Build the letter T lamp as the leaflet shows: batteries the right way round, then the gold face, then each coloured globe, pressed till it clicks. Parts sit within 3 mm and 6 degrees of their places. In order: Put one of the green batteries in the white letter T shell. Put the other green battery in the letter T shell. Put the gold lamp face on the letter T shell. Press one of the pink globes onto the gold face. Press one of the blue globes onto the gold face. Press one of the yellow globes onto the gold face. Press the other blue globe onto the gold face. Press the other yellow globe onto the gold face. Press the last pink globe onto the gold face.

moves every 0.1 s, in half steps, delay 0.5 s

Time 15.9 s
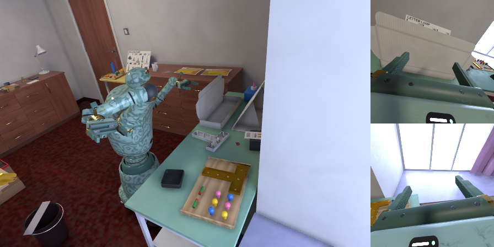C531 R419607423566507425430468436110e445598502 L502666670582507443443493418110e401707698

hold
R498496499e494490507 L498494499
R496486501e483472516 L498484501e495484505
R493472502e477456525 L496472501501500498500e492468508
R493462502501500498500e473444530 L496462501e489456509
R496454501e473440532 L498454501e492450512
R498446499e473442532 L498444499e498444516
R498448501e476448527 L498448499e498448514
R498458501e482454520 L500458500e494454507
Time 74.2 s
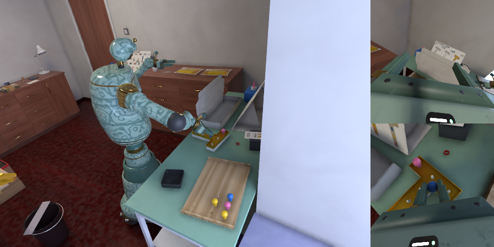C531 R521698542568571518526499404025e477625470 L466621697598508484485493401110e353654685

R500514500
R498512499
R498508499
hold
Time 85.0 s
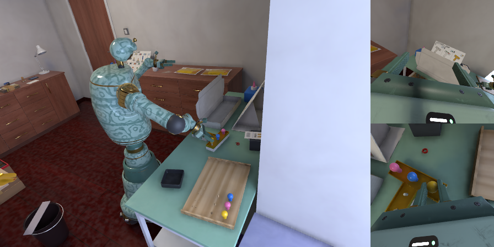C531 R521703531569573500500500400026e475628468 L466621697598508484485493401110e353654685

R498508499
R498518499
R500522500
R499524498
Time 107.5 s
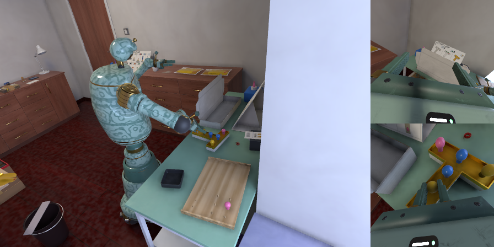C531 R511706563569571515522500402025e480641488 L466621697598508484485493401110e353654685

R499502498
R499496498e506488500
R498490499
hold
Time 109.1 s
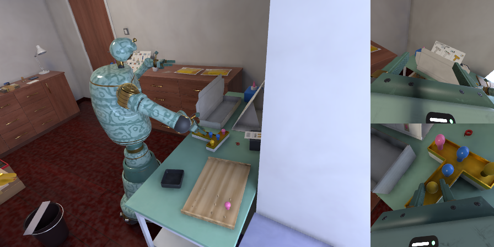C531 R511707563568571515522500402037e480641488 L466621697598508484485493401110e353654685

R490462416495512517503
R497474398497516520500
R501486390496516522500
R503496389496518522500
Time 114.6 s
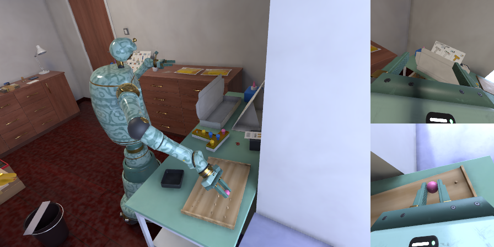C531 R526697426561572466452500412025e440610439 L465620697598508484485493401110e353654685

R500502616500482500500
R496500615502482501500e537510516
R489500615502480501500e540508521
R481500615501480498500
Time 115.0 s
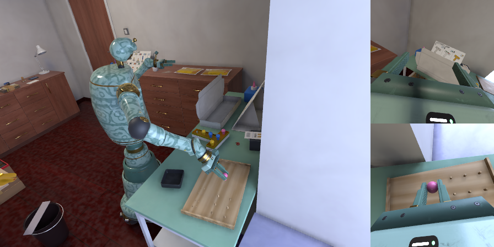C531 R528696451565572475465499407025e443611440 L466621697598508484485493401110e353654685

R472502612500482500500
R466502609500482500500
R461500607500480500500
R453500605500480500500
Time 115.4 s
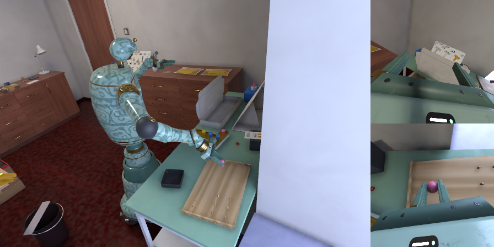C531 R528696476568572484478500402025e450613444 L466620697598508484485493401110e353654685

R447500604502482501500e542520536
R446502601502482501500
R446500599500480500500
R444502601499480502500
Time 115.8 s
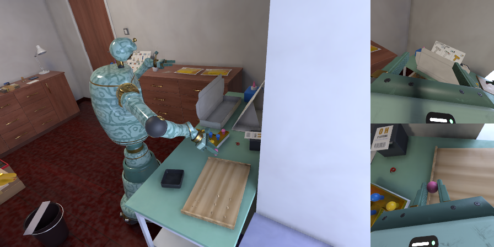C531 R521696500570571494492499400025e458617449 L466621697598508484485493401110e353654685

R442502600499482502500
R444500601500482500500e543540572
R444500601500482500500e541538577
R444500601500482500500e536542582
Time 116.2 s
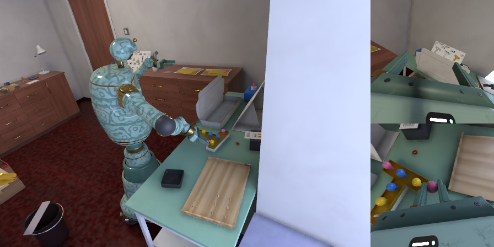C531 R510697523570571504506500400025e467622457 L466621697598508484485493401110e353654685

R448502602502480501500e526544586
R454504600502482501500e522540587
R473504578502486501500
R493504550500492500500
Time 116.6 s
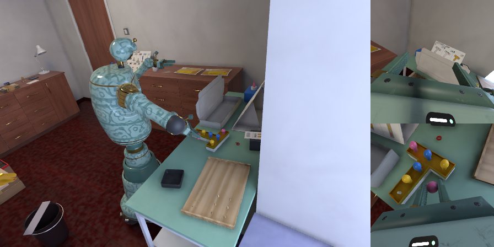C531 R498697545569572513520499402025e477631472 L466621697598508484485493401110e353654685

R500504523500496500500
R500502506
hold
hold
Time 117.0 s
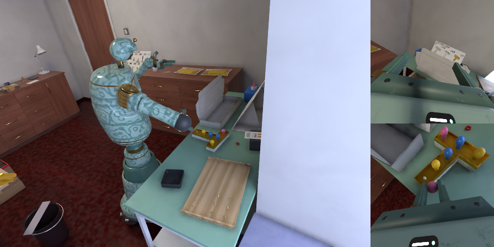C531 R489698565566571522532500405025e482639490 L466621697598508484485493401110e353654685

R525502507
R548506515
R551512518
R540518513
R521516506
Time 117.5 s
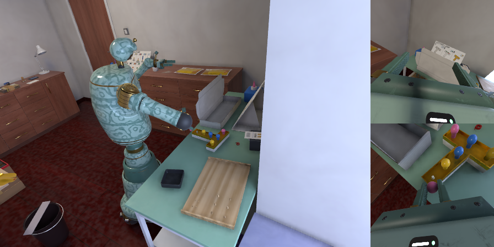C531 R489698568566571523534500406025e483639493 L466621697598508484485493401110e353654685

R506514502
R498514499
R498512499
R500506500
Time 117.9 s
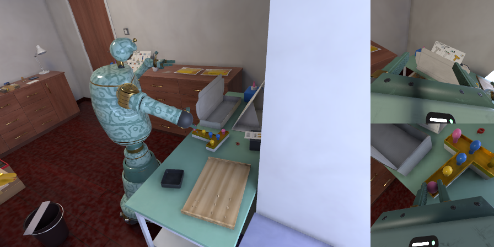C531 R498701571566572523533499406025e484637494 L466621697598508484485493401110e353654685

R500502500
hold
hold
R498508499
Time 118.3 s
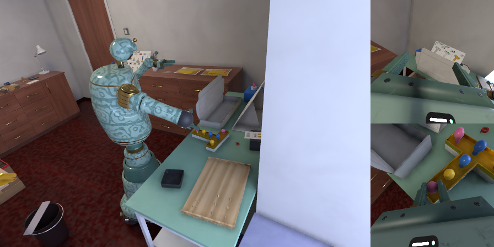C531 R500704571566571523534500406025e484638495 L466621697598508484485493401110e353654685

R499518498
R501522498
R500522500
R499522498
R501518498
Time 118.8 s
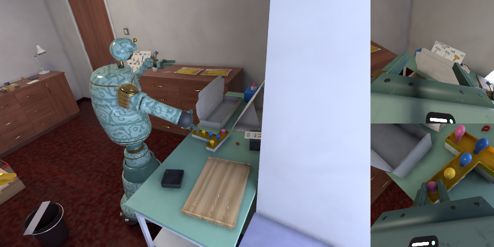C531 R500705572566571523534500406025e484639495 L466621697598508484485493401110e353654685

R501510498
R499500498
R499492498
R500488500
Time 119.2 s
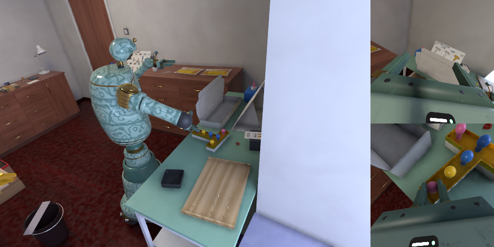C531 R500707572567570524534500406025e483640495 L465620697598507484484493401110e353654685

hold
R500494500
hold
hold
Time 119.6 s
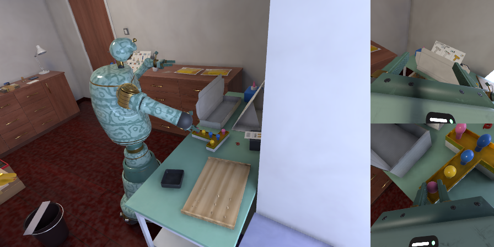C531 R500707571566571524534500406025e483639495 L466621697598508484485493401110e353654685

R500502500e502496507
R500508500499500498511
hold
hold
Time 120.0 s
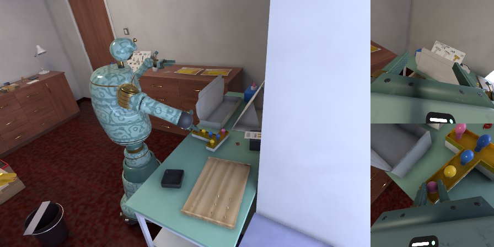C531 R500706572565572524534500406025e484639495 L466621697598508484485493401110e353654685

R499500498
R499498498
R495480496
R492458498
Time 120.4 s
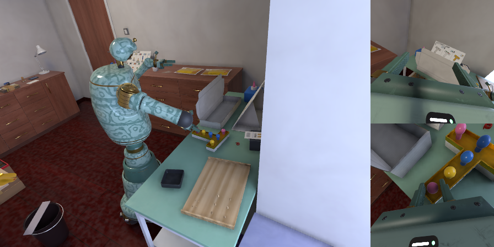C531 R500707572566571523534500406036e484639496 L466621697598508484485493401110e353654685

R494432498
R500416500500500500533
R504428501
R508452502
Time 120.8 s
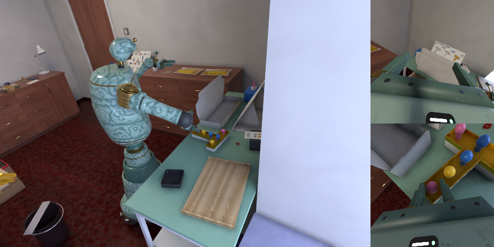C531 R500705571566571523534499406036e484638495 L466621697598508484485493401110e353654685

R508476502
R502492501
hold
hold
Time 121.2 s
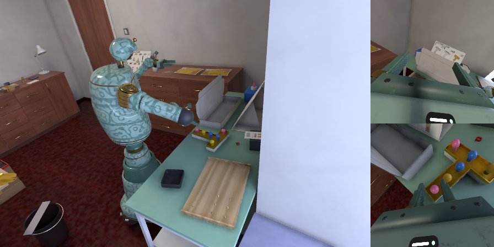C531 R499690571566571523534500406068e486632492 L466621697598508484484493401110e353654685

hold
hold
hold
hold
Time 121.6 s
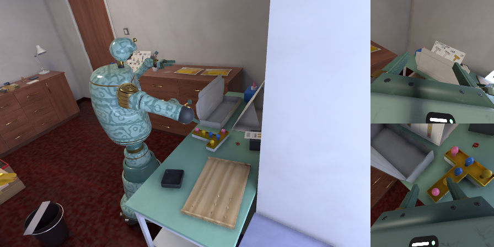C531 R500687571566571523534499406069e486630492 L466621697598508484485493401110e353654685

hold
hold
hold
hold
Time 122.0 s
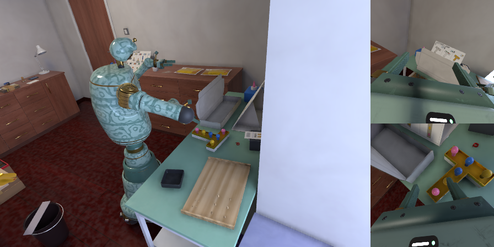C531 R500687571566571523534499406069e486630492 L466621697598508484485493401110e353654685

hold
hold
hold
hold
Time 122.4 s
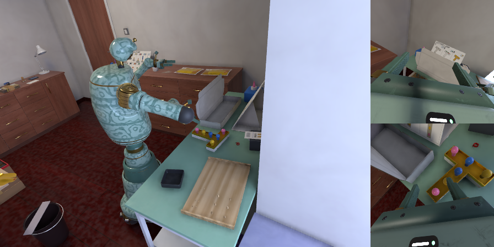C531 R500687571566571523534499406069e486630492 L466621697598508484485493401110e353654685

done
